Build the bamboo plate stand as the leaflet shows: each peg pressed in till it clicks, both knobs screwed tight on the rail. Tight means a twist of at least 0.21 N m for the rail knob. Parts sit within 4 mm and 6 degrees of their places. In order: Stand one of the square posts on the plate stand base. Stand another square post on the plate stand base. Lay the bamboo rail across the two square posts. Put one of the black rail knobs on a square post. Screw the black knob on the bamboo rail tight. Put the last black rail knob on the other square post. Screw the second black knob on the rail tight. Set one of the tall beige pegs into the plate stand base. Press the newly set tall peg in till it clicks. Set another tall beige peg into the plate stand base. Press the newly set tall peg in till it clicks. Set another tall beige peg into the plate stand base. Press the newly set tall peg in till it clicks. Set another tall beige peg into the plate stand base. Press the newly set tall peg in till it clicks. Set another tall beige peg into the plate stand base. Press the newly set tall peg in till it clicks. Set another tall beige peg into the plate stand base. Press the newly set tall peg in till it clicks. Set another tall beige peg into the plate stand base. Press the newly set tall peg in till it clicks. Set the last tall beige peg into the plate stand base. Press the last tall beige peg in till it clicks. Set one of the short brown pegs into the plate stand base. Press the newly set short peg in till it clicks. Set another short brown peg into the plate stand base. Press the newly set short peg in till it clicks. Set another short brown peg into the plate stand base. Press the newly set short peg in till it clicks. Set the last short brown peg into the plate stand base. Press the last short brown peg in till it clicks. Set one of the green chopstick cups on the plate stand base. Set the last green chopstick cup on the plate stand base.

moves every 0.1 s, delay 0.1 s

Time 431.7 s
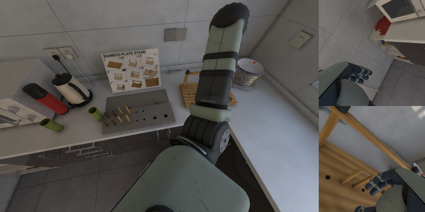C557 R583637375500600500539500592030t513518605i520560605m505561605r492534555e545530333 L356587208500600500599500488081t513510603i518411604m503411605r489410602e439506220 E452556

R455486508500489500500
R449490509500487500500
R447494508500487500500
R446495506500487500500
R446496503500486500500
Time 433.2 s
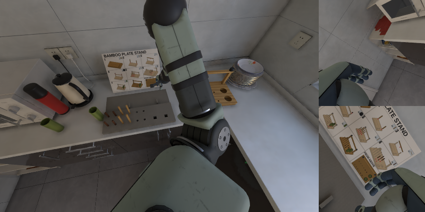C557 R498631375501600500468500595030t513518605i520560605m505561605r492534555e503521319 L357588208500600500599500488081t513510603i518411604m503411605r489410602e440506220 E452556

R449503480500487501500
R451503478499487501500
R452504476499487500500
R452505475500487500500
R454506473500486500500
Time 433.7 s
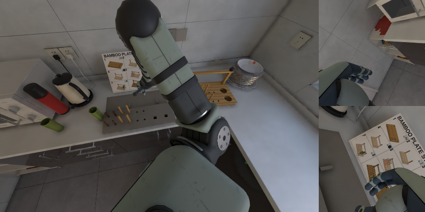C557 R470633363501600500445501583030t513518605i520560605m505561605r492534555e491523311 L357588208500600500599500488081t513510603i518411604m503411605r489410602e440506220 E452556

R456507471500486501500
R461509473500488501500
R468511476500490500500e491509498
R478512482500493500500e496508505
R488511490500496501500e494509504
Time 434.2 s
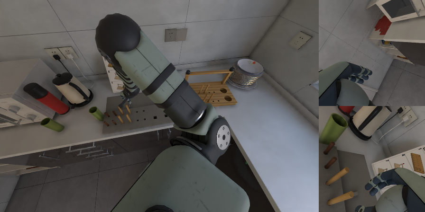C557 R448638350501600500428501569030t513518605i520560605m505561605r492534555e482527305 L357588208500600500599500488081t513510603i518411604m503411605r489410602e440506221 E452556

R495507495e495507502
hold
R502500500500500500500
hold
R501501500t500502500i500498500m500498500
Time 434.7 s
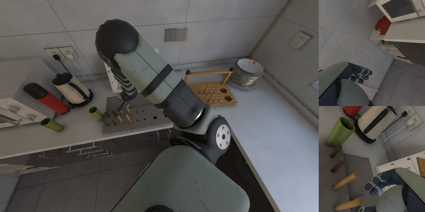C557 R446640348501600500426500567030t513518605i520560605m505561605r492534555e481530305 L357588208500600500599500488081t513510603i518411604m503411605r489410602e440506221 E452556

R502506499t500506500i500494500m500494500
R503512498500499500500t500509500i500491500m500491500
R503513499t500511500i500492500m500490500
R502510500t500505500i500494500m500494500
R501505500500500501500t500503500
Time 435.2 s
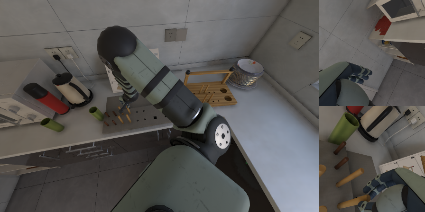C557 R446645347501600500425500566011t513528605i520552606m505551606r492534555e479533307 L357588208500600500599500488081t513510603i518411604m503411605r489410602e440506220 E452556

Rt500505498i499496499m500497499
Rt500502500i500498500m500498500
R502499499t500504499i499497499m500498499
Rt501508497i499495498m500496498r500501499
R501498500t501510497r500500497
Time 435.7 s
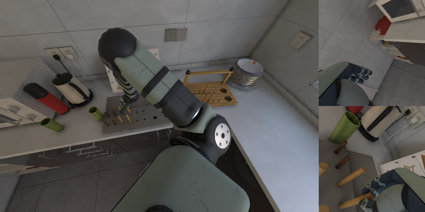C557 R446646347500600500425500566006t513530605i520548605m505548605r492534555e479534308 L357588208500600500599500488081t513510603i518411604m503411605r489410602e440506220 E452556

R501494500t501507498
R501488500i499496499r500500498
R501484500r500500498
R501483500m500498499r500500498
R501485499r500500498
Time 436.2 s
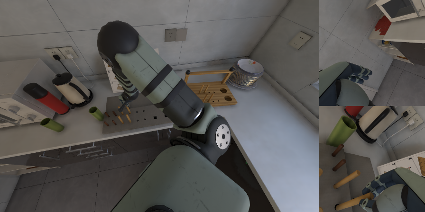C557 R446641347500600500425500566005t513531604i520549605m505548605r492534551e480531307 L357588208500600500599500488081t513510603i518411604m503411605r489410602e440506220 E452556

R501489499t500505498i499497499r500501498
R501494500
R501498500i500497499
R501499500t501506498
Rt501508498i499496499m500497499r500501499
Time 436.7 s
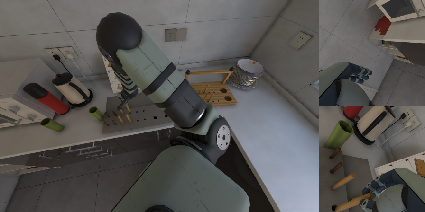C557 R446637347500600500425500566005t513531604i520548605m505548605r492535549e482527305 L357588208500600500599500488081t513510603i518411604m503411605r489410602e440506220 E452556

hold
Rr500501499
Rt501507498i499495498
Rt501506498i500496498
R502500500t500504499i500497499m500498499
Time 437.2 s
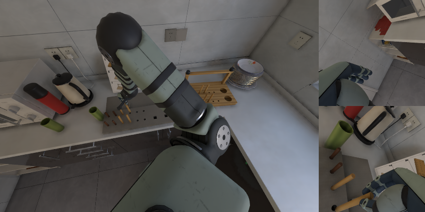C557 R446637347500600500425500566005t513531604i520549605m505548605r492536548e482527305 L357588208500600500599500488081t513510603i518411604m503411605r489410602e440506221 E452556

Rr500500501
Rr500499501
R501499500
R502495501t501506498i499496499
R505488503500501500500
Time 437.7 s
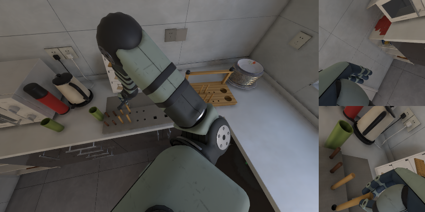C557 R446637347500600500425500566005t513530604i520549605m505548605r492535549e482527305 L357588208500600500599500488081t513510603i518411604m503411605r489410602e440506220 E452556

R513485507500504500500
R524485512500507500500
R534486518500509500500m500497499
R541488522500511500500
R546489524500512500500
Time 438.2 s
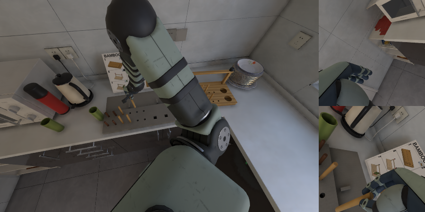C557 R458630354500600500433500575005t513531604i520548606m505548605r492535549e489521306 L357588208500600500599500488081t513510603i518411604m503411605r489410602e440506221 E452556

R546491524500512500500
R547493523500512500500
R547494522500512499500
R547495520500512499500
R547496519500512500500e519498512
